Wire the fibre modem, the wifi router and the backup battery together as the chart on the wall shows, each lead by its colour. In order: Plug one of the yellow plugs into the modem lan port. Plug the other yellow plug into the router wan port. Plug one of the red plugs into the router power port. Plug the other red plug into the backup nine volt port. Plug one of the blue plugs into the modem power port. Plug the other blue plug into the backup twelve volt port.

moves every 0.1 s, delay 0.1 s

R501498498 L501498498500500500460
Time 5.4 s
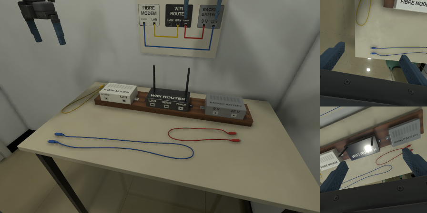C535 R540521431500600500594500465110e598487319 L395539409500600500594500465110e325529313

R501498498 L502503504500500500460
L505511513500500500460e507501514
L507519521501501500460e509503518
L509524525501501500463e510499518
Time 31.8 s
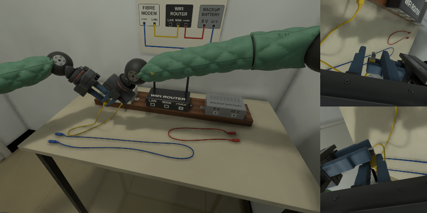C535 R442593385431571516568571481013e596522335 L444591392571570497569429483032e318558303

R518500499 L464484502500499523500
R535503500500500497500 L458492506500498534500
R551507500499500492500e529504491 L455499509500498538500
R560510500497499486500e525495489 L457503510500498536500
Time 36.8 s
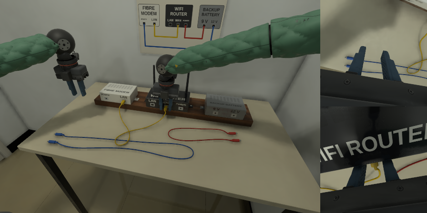C535 R506614401500600500597500477032e601511330 L411591398500600500599500486032e321553311

hold
hold
hold
R500486494 L513499497
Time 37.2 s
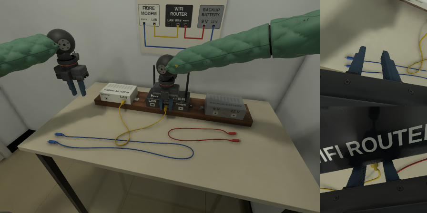C535 R506614401500600500597500477032e601512330 L411591398500600500599500486032e321553311

R499471490 L528500494500502500500
R503453492e502481492 L545500491500506500500
R508442498e503478489 L557501490500510500500
R514436506e503479489 L563502490500513500500
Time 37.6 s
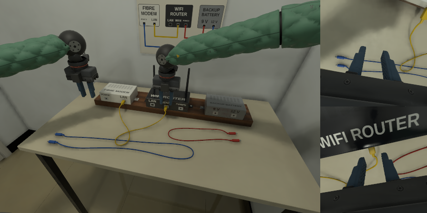C535 R507600399500600501597500477032e603506327 L425592396500600500598500481032e325551317

R517437512e502484491 L564503490500516500500
R519437517e500486493 L564502490500517500500
R519438518e498488495 L563502489500517499500
R519438517e495487495 L563502488500517499500
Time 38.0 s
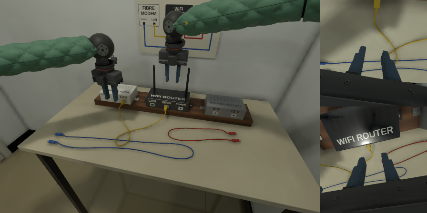C535 R514575405500600500597500477032e606496320 L451593392499600500591501460032e336543335

R519437517e493489496 L563502488500518499500
R519439517e491491498 L562502489500517500500e546487542
R520439517e488491500 L563502490500517499500e549487541
R520440517e485491501 L562502490500517499500e551489539
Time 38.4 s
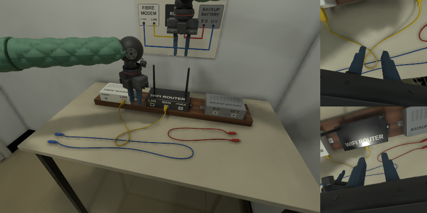C535 R521549413500600500597500477032e605488316 L477595388499600500578501438032e353536352

R519440517e482493503 L563503489500517499500e554492538
R516447514e481495505 L563502489501517500500e557494536
R514455511e481497506 L563502488501517500500e559496534
R511466509e483500507 L563502489500518499500e561498531
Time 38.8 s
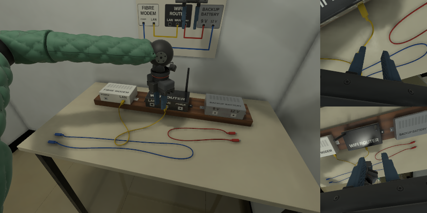C535 R528526419500600500597500477032e601483314 L502597383499600500561501420032e375531367

R508476506 L563503489500518499500e561499527
R504487502 L563503489500517499500e563500524
L563503489500517500500
L563501489500517500500
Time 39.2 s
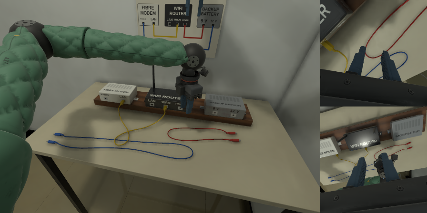C535 R531518422500600500597500477032e597480314 L529598379500600500539500408032e401529378

L562502489501517499500e563506515
L562503489501517499500e563507512
R500498498 L562503490500517499500e563508509
L562509489500515500500e565510506
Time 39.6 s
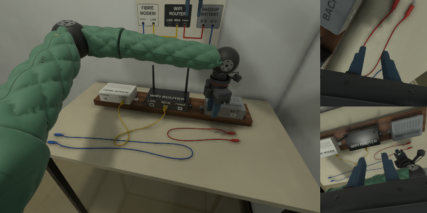C535 R531518422500600500597500477032e596480314 L554600374500600500514500401032e427530384

L558516490500512500500e560516504
L541525493501508499500e542522503
L525531495e529522502
L510530498501501499500
